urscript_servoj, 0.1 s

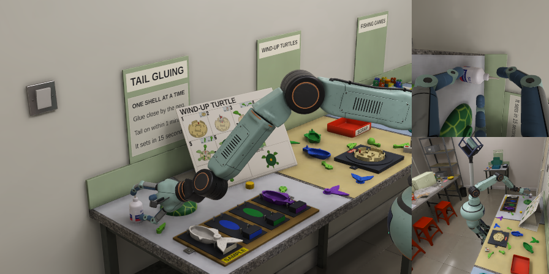R joints -30 63 72 54 -39 0, 728 304 73, 91 -3 -42, 32 -60 73, 69, tips 0 -43 146, 36 22 146, -37 21 146. Torso joints 285. Base. Camera -163 1538 823, 45 -82 -34, -88 -47 -3
servoj([-0.5249, 1.1022, 1.2610, 0.9400, -0.6730, -0.0007])
rq_move(130)
set_thumb([0.000, -0.043, 0.146])
set_index([0.036, 0.022, 0.146])
set_middle([-0.037, 0.021, 0.146])
set_torso([0.285])
set_base([0.000, 0.000, 0.0000])

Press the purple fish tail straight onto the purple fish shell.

servoj([-0.5460, 1.0154, 1.3709, 0.9492, -0.6981, 0.0112])
rq_move(129)
set_thumb([0.000, -0.044, 0.146])
set_base([0.000, 0.000, -0.0001])
